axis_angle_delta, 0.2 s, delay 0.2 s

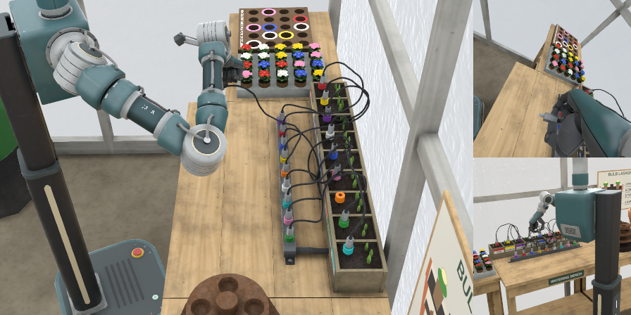R 434 -99 238, -12 -18 -98, 67 71 -22, 2, tips 17 35 105, 19 58 107, 7 45 62, -10 43 56, -22 42 51. Base. Camera -40 -1353 1192, 28 69 -67, 92 -40 -3

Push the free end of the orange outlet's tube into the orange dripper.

position: 2.7 -9.4 3.3; rotation: -0.82 -0.42 0.38 13.1; gripper: 0.0; thumb: 0.3 0.9 -0.5; index: 0.1 -1.0 -0.5; middle: 0.0 0.1 -0.1; ring: 0.0 0.0 0.0; little: 0.0 0.0 -0.1
base: 0.0 0.0 0.0
